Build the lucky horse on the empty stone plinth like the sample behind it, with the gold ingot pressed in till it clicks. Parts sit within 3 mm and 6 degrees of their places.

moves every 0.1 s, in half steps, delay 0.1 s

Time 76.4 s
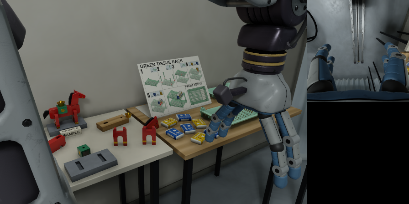C522 R540562338500600500448500586126t518426647i518574647m482574647r482426647e462481289

hold
B500500503
B500500512
B500500524
B500500536
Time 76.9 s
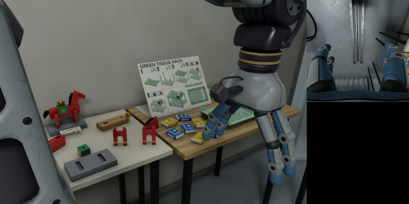C522 R538562341500600500446500584126t518426647i518574647m482574647r482426647e462481290

B500500546
B500500556
B500500565
B500500572
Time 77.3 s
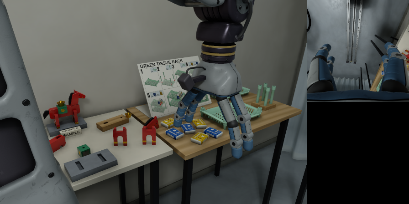C522 R525562359500600500435500576126t518426647i518574647m482574647r482426647e457481296

B500500576
B500500580
B500500581
B500500581
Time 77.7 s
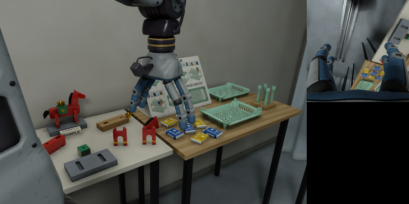C522 R499562382500600499420500560126t518426647i518574647m482574647r482426647e447481306

B500500578
B500500574
B500500568
B500500561
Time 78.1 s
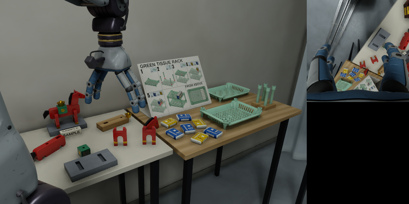C522 R469562399500600499408500540126t518426647i518574647m482574647r482426647e435481313

B500500552
B500500541
B500500530
B500500518
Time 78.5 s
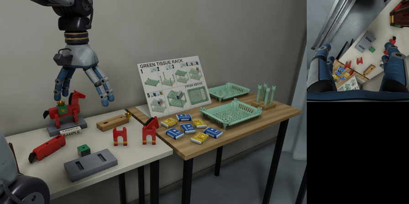C522 R448562406500600499404500527126t518426647i518574647m482574647r482426647e426481317

hold
hold
hold
hold
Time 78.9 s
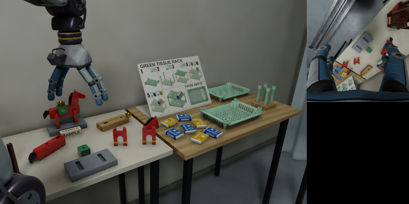C522 R445562407500600500403500525126t518426647i518574647m482574647r482426647e424481317

hold
E490499
E468498
E437496
E404494
E375492
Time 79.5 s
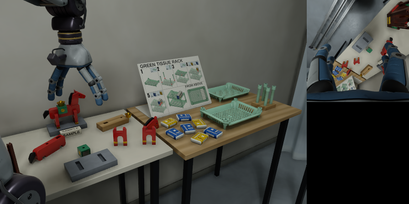C522 R445562407500600500403500525126t518426647i518574647m482574647r482426647e424481317

E353491
E343490
E343490
E354490
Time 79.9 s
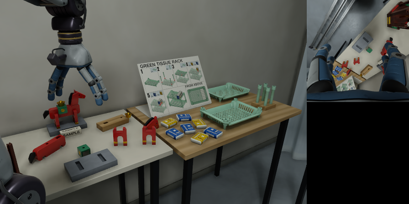C522 R445562407500600500403500525126t518426647i518574647m482574647r482426647e424481317

E376492
E406494
E442496
hold
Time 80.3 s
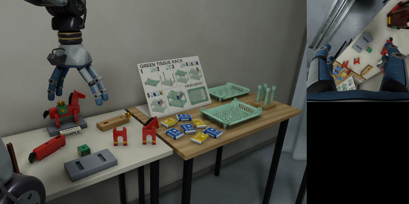C522 R445562407500600500403500525126t518426647i518574647m482574647r482426647e424481317

hold
hold
hold
hold
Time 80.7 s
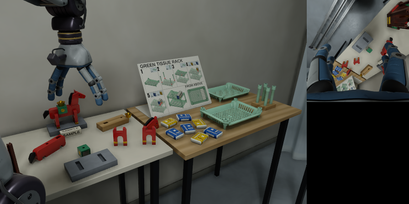C522 R445562407500600500403500525126t518426647i518574647m482574647r482426647e424481317

hold
R515512517500504500500t500501500i500499500m500499500r500501500
R530524536500510500500t500505500i500495500m500495500r500505500
R547540556500526500500t500508500i500492500m500492500r500508500
R557546566500542500500t500510500i500490500m500490500r500510500
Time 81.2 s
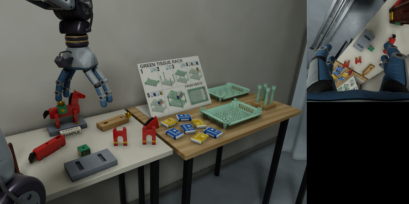C522 R449565412500600499405500530124t518430647i518570647m482570647r482430647e425481322

R566556577500552500500t500510500i500490500m500490500r500510500
R570556580502558499500t500508500i500490500m500490500r500510500
R569558582502560499500t500506500i500490500m500490500r500510500
R569556582502560499500t500505500i500489500m500489500r500511500
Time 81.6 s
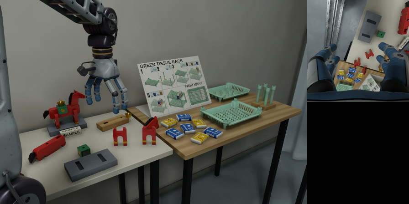C522 R463576428499600499423500564099t518442647i518557647m482557647r482443647e431481343

R569558582502560499500t500506500i500489500m500489500r500511500
R571556581502560499500t500507500i500489500m500489500r500511500
R571558581501560497500t500508500i500489500m500489500r500511500
R569558582499560498500t500508500i500489500m500489500r500511500
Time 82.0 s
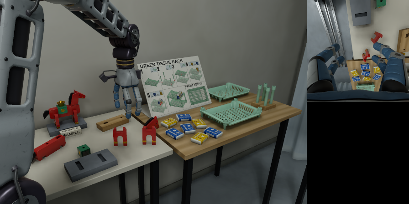C522 R477588445499600500457500590078t518450647i518544647m482544647r482456647e441486364

R568558581502558499500t500508500i500489500m500489500r500511500
R566558577502554499500t500508500i500489500m500489500r500511500
R552556562502540499500t500508500i500488500m500488500r500512500
R539556547502524499500t500509500i500494500m500494500r500506500
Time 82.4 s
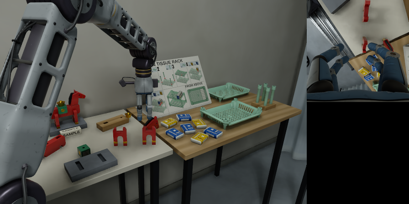C522 R491601462500600499496501600055t518460647i518531647m482531647r482469647e452497383

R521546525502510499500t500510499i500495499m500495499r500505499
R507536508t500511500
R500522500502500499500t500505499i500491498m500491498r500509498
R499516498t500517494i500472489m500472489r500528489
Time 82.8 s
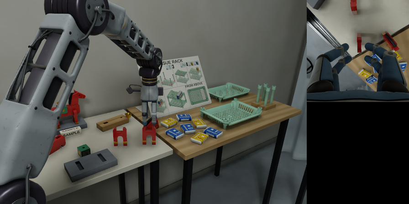C522 R495610466500600499503501600036t518473647i518524646m482524646r482476646e457504391

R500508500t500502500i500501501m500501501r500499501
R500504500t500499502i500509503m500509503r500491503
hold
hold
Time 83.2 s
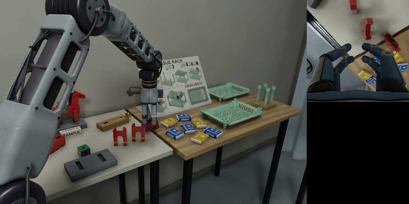C522 R495611466500600500503500600027t518477646i518520646m482520646r482480646e458504392

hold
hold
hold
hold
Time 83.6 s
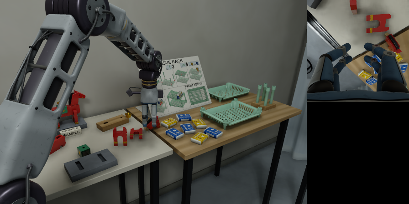C522 R495611466500600500503500600032t518476647i518523647m482523647r482477647e458504392

hold
hold
R483508519t500497500i500503500m500503500r500497500
R466516541500498500500t500494500i500507500m500507500r500493500
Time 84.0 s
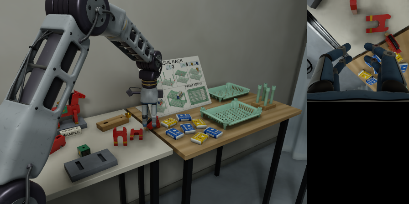C522 R495611466500600500503500600032t518476647i518524647m482524647r482476647e458504392

R447524564500494500500t500491500i500510500m500510500r500490500
R439528575500492500500t500490500i500511500m500511500r500489500
R442540571500494500500t500489500i500511500m500511500r500489500
R456544556500496500500t500489500i500511500m500511500r500489500
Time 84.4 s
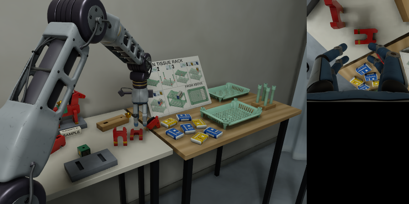C522 R484617480500600499499501600053t518465647i518534647m482534647r482466647e454510400

R476542530t500489500i500512500m500512500r500488500
R491534512t500489500i500512500m500512500r500488500
R500524500t500489500i500512500m500512500r500488500
R502516499t500489500i500511500m500511500r500489500
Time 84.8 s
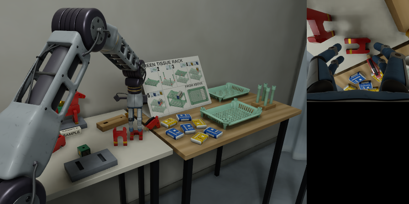C522 R479625485500600499498501600082t518451647i518549647m482549647r482451647e453516407

R502508499t500493499
R500504500
R500502500
hold
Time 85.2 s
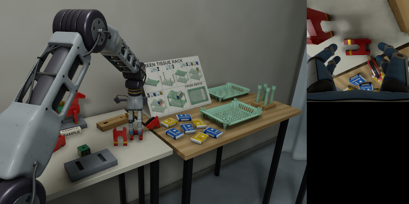C522 R479627485500600499498501600099t518442646i518557647m482557647r482443647e453517408

hold
hold
R500518500500498500500
R502534499
R502540499500498500500
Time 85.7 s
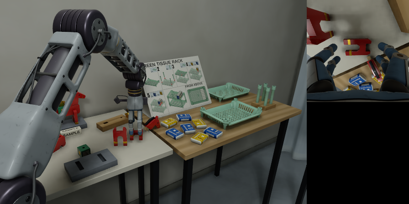C522 R479628485500600500497500600099t518442646i518557647m482557647r482443647e453517408

R500532500
R500526500
R500518500
R500512500
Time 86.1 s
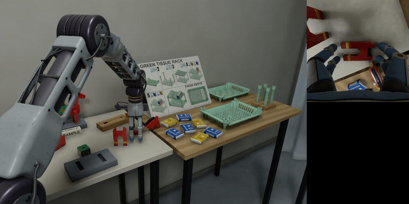C522 R479635485500600500497500600099t518442646i518557647m482557647r482443647e454520410

hold
hold
Rt500505501i500499500m500500499r500501500
Rt500508501i500496500m500496500r500504500
Rt500507500m500496500
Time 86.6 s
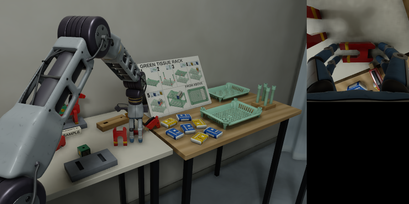C522 R480636485500600500497500600097t518445647i518557647m482557647r482443647e454521411

Rt500502500i500496500m500495500r500504500
R500502500i500496500m500495500r500505500
Ri500495500m500495500r500505500
Rt500501500i500495500m500495500r500505500
Rt500502500i500495500m500495500r500505500
Rt500503499i500495500m500495500r500505500
Ri500495500m500495500r500506500
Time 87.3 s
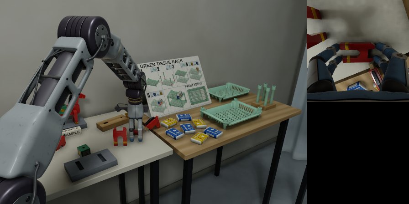C522 R479636485500600500497500600085t518450647i518550646m482549646r482449646e454521411

Rt500503500i500495500m500499500r500506500
Rt500499500i500499500r500501500
Rt500506500i500489500m500489500r500511500
Rt500513500i500479499m500478499r500521499
Rt500519499i500471497m500471496r500529497
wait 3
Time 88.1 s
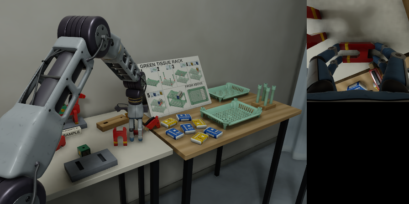C522 R479636485500600500497500600078t518452647i518547646m482546646r482452646e454521411

R500482500
R501458497500498500500
R501422497500494500500
R501400497500490500500
R504384495500486500500
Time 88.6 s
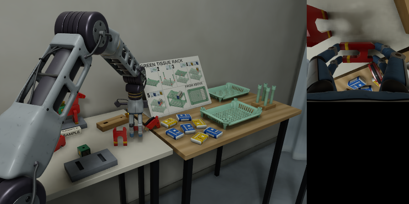C522 R480628485500600500495500600078t518452647i518546647m482546646r482452646e453517408

R507378492500484500500
R508376486500482500500
R511378480500482500500
R519386466500482500500
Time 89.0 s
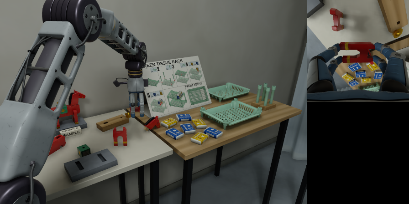C522 R481603483500600500484500599078t518452647i518546647m482546646r482452646e451508399

R529400451500482500500
R542444429500480500500
R551498417498480501500
R544554425498482501500
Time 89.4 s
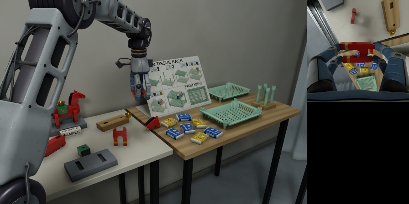C522 R486584473500600501470499595078t518452647i518546647m482546646r482452646e451499388

R533594446499482498500
R521616465499482498500
R513620479499482498500
R507622489500482500500
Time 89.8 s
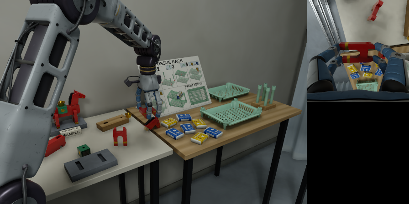C522 R494600460500600500458500591078t518452647i518546647m482546646r482452646e455498384

R505620493500484500500
R503608494502488499500
R501590497502492499500
R500562500
